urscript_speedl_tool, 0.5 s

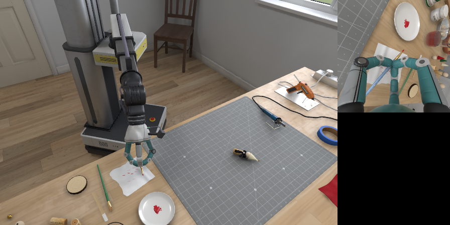R -88 631 431, 9 80 -59, -80 -29 -52, 3, tips 0 -12 133, 5 3 131, -8 7 133. Camera 1437, 1 66 75, 100 -2 0

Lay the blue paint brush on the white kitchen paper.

speedl(in_tool([-0.027, 0.065, 0.016, -0.17, -0.15, 0.28]), a=5)
rq_move(255)
set_thumb([0.000, -0.002, 0.002])
set_index([0.002, 0.002, 0.002])
set_middle([-0.002, 0.002, 0.002])
